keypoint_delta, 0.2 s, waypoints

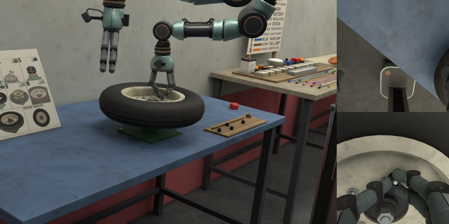R 11 388 1622, 7 100 -3, 94 -7 -34, 0, tips 0 -9 145, 12 7 147, -12 8 147. L -138 213 1212, 0 100 0, -1 0 100, 126, tips 0 75 145, 12 -74 147, -12 -74 147. Base. Camera 528, 2 27 96, 100 -9 0

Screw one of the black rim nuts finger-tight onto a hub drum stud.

R503501500496500505494501499t500510496i500491497m500492497 L500500500499500500499500500 B500500500
